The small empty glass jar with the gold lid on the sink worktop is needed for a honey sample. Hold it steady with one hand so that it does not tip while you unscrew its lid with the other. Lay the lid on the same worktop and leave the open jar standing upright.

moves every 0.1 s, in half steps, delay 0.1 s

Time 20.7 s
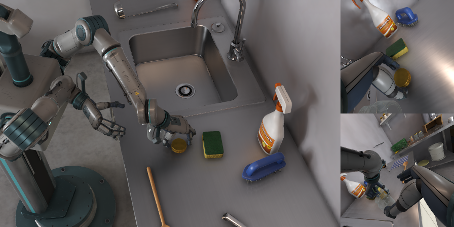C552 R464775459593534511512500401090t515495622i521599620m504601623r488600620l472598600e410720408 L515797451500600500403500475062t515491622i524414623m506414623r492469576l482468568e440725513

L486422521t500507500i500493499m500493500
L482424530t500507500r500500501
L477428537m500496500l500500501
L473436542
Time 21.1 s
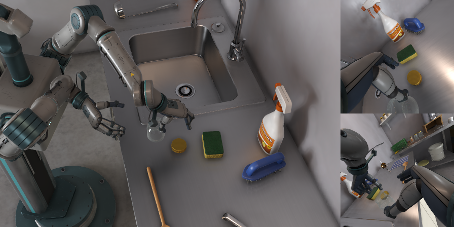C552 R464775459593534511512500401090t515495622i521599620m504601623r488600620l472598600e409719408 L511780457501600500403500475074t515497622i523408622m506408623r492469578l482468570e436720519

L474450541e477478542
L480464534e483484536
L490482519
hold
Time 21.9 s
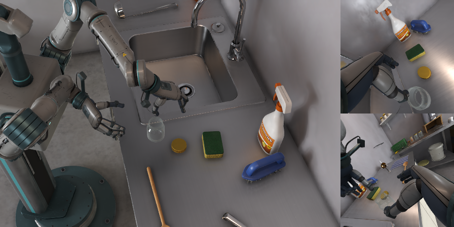C552 R464775459593534511512500401090t515495622i521599620m504601623r488600620l472598600e409719408 L506770465500600500403500475076t515498622i523407622m506407623r492469578l482468570e429714529

hold
L500500500
hold
hold
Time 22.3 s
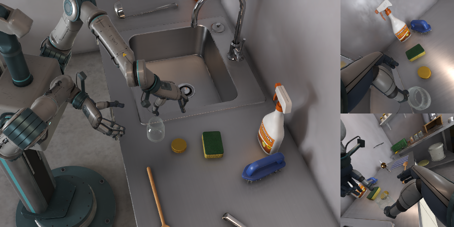C552 R464775459593534511512500401090t515495622i521599620m504601623r488600620l472598600e409719408 L506770465500600500403500475076t515498622i523407622m506407623r492469578l482468570e430714529

hold
hold
hold
hold
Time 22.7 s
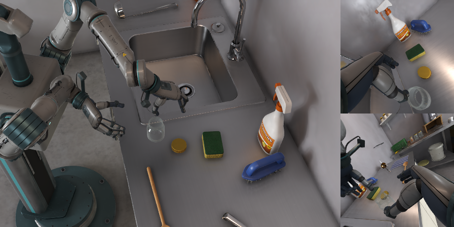C552 R464775459593534511512500401090t515495622i521599620m504601623r488600620l472598600e409719408 L506770465500600500403500475076t515498622i523407622m506407623r492469578l482468570e430714529

done
